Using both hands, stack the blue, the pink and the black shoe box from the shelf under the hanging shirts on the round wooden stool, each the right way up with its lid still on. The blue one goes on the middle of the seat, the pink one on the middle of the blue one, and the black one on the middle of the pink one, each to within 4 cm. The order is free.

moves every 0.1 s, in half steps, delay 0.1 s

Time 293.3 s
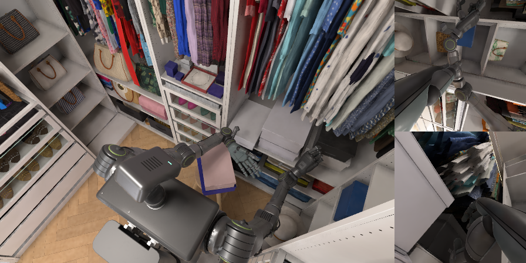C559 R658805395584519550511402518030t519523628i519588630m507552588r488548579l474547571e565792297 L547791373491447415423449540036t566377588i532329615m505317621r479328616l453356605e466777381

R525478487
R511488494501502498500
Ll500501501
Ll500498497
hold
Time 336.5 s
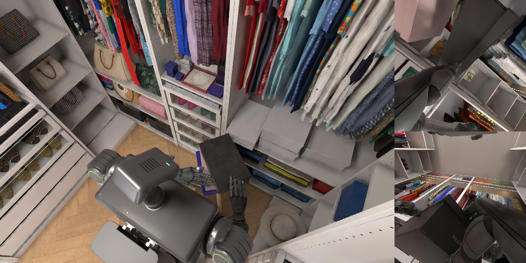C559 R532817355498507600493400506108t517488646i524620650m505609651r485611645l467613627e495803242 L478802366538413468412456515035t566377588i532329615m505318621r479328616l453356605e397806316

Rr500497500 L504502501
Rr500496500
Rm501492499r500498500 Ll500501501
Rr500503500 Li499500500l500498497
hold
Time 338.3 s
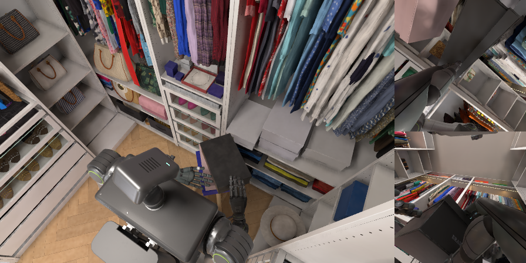C559 R533817355499507600493400507108t518488646i524620650m504609650r485610645l467613627e495803242 L479802366538413468412456515035t566377588i532329615m505318621r479328616l453356605e397806316

Rr500496500 Ll500498497
hold
Rt504536504r500498500 Ll499496495
Rr500504500
hold
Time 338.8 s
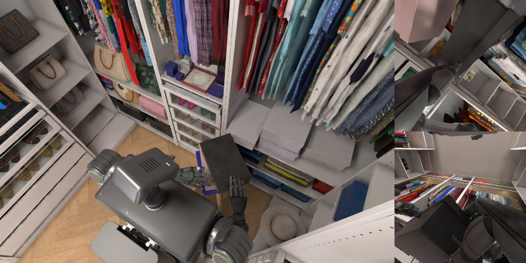C559 R533817355499507600493400507108t518488646i524620650m504608650r485609645l467613627e495803242 L479802366538413468412456515035t566377588i532329615m505318621r479328616l453357605e397806316

Rr500502500
Rr500496500 Li501499498
hold
Rr500497500
Rr500503500 Li501499500
Li500500501
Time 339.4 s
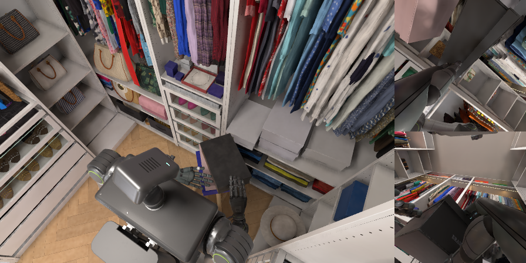C559 R533817355499507600493400507108t518488646i524620650m504608650r485609645l467613627e495803242 L479802366538413468412456515035t566377588i532329615m505318621r479328616l453356605e397806316

Ri498487503 Li500499499
Rt503536504r500497500 Li500500499
Ri499487503 Li501498498
Rm501491500 Li501499498
Rr500503500
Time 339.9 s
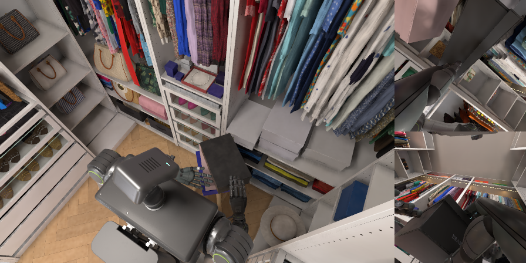C559 R533817355499507600493400506108t518489647i524619650m504609650r485610645l467613627e495803242 L479802366538413468412456515035t566377588i532329615m505318621r479328616l453356605e397806316

Li501499498l500501501
Rr500501500 Li501499499l500498497
Rm501490499r500496500 Li501500501
Li500500501l499496495
Rr500499500
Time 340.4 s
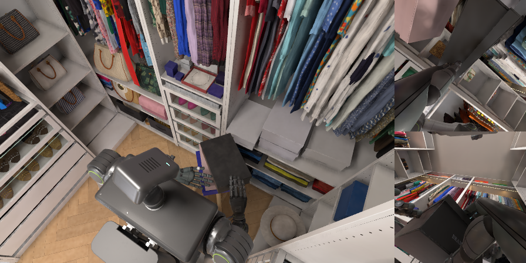C559 R533817355499507600493400506108t518489647i524620650m505609651r485610645l467613627e495803242 L479802366538413468412456515036t566377588i532329615m505318621r479328616l453357606e397806316

Rr500503500 Li501499498
Li501499499
Rr500499500 Li501499498
Rr500496500 Li501500499
Li500504503
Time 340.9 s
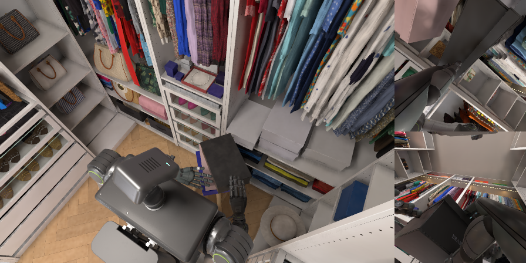C559 R533817355499507600493400506107t518489647i524620650m505609651r485611645l467613627e495803242 L479802366538413468412456515036t566377588i532329615m505318621r479328616l453356605e397806316

Rr500502500 Li501499498
Rr500503500
Rr500502500 Li501496493
Rt502535504r500497500 Li501496493
R498496499 Li501496492l500501501
Li500496492l500498497
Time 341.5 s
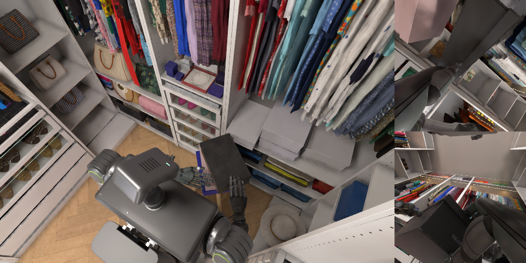C559 R532817355498507600493400506107t518489647i524620650m505609651r485611645l467613627e495803242 L479802366538413468412456515034t566377588i532332619m505318621r479328616l453356605e397806316

Rr500502500 Li500497492
Li501495492l499496495
Rr500501500 Li501497497
Rr500497500 Li501499500
Li500501502
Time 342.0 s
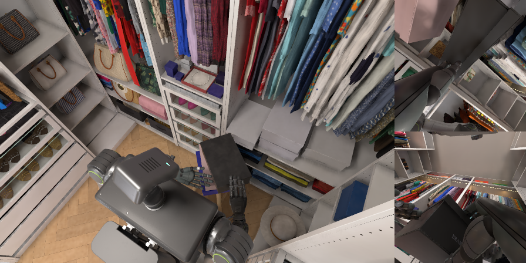C559 R532817355499507600493400507107t517489647i524620650m505610651r485612645l467613627e495803242 L479802366538413468412456515037t566377588i532327609m505318621r479328616l453357605e397806316

Rr500499500 Li500501502
Rr500502500 Li500501502
Li500501502
Rr500499500 Li500501502
Rr500497500 Li501501502
Li501501502
Rr500501500 Li501500500
Rr500502500 Li501501502
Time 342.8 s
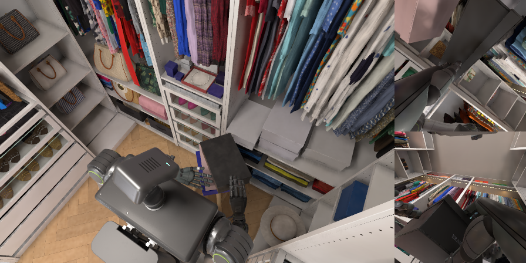C559 R532817355498507600493400506107t518490647i524620650m505610651r485611645l467613627e495803242 L479802366538413468412456515036t566377588i532328613m505318621r479328616l453356605e397806316

hold
Rr500498500
Rr501496500 Li501502502l500501501
Rr501498500 Ll500498497
Rr500502500
hold
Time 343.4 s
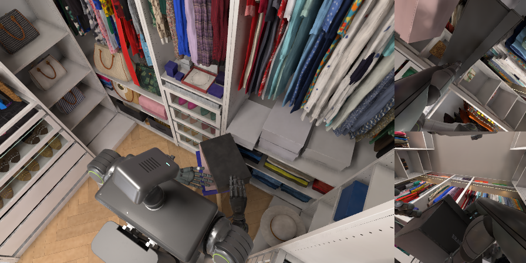C559 R532817355498507600493400506107t518490647i524620650m505610651r485612645l467613627e495803242 L479802366538413468412456515035t566377588i532330616m505318621r479328616l453357606e397806316

Rr500501500
Rr500497500 Li500499500
Rr500496500
Rr500499500 Li500499499
Rr500503500 Li500502502
R498498499 Li500504504
R495508503504498501500r500499500 L496506502502498501500i501498496
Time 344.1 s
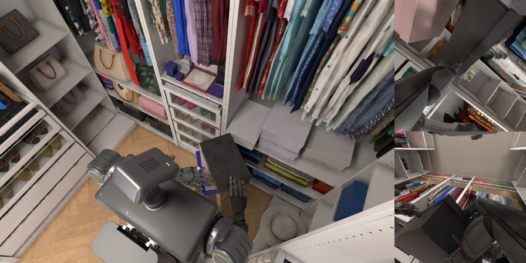C559 R532817355498507600493400506107t518490647i524620650m505610651r485611645l467613627e495803242 L479802366538413468412456515034t566377588i532331618m505318621r479328616l453357606e397806316

R491520511m500490499r500495500 L492516506504498501500i501495494
R486540519509496502500 L487534512506498502500i500494492
R485556524510496504500r500502500 L486548517507500504500i500495493l499497496
R485568524510494504500r500503500 L485556514509498505500i500496493
R486572519510496504500 L488560508509496505500i501495493
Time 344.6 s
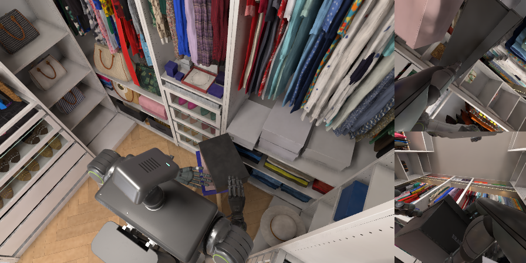C559 R530823358497503600494400503107t518490647i524620650m505610651r485610645l467613627e497804248 L477807368540415466412454513034t566377588i531333620m505318621r479328616l453357606e395806320

R490566515507496504500r500497500 L490556502507496504500i501496493
R492556509r500495500 L493552499506496502500i501496492
R495546506r500497500 L496544499i501496492
R496538502500498500500r500503500 L498538499
R498530499r500503500 L498528499i501496493
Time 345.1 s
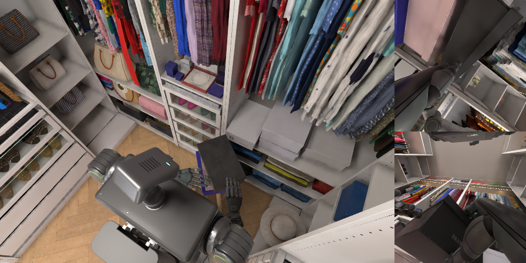C559 R528837362495498600496400498107t517490647i524620650m505610651r485610645l467613627e506807260 L475820369543418463413451508035t566377588i531329614m505318621r479328616l453357605e394807326

R498522499r500501500 L500524500i501499498
R500516500i499487503r500495500 L498518499
R498512499 L500514500i501501502
Rr500500501 Li501500502
R498502499m501489499r500503500
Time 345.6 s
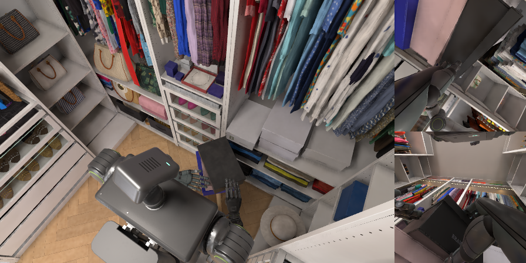C559 R528843362494499600495400499107t518490647i524620650m505610650r485610645l467613627e510807264 L475826369543418463413451508036t566377588i532328611m505318621r479328616l453357605e396807330

Ri500486503r500502500 L500500497i500500501
Rr500496500 Li500500501
L500498497500500500500
Rt501533503r500497500 Li500498499
Rm501487500r500499500 Li500501501
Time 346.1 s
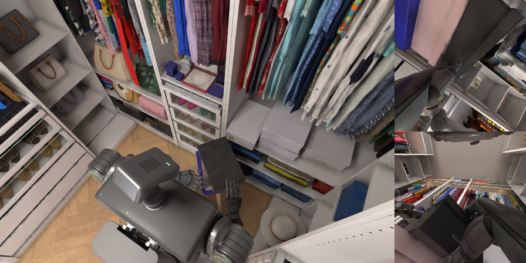C559 R528843362494499600496400499107t519491647i524620650m504611650r485611645l467613627e510808264 L475826369543418463413451508036t566377588i532328614m505318621r479328616l453357605e396807330

Rr501500500 Li500501501
Rm501487499r500499500
Rt500533503m501487499r500498500
hold
hold
Rr500499500
Ri500487503
Rt499533503
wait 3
Li501500501
hold
Rr500498501
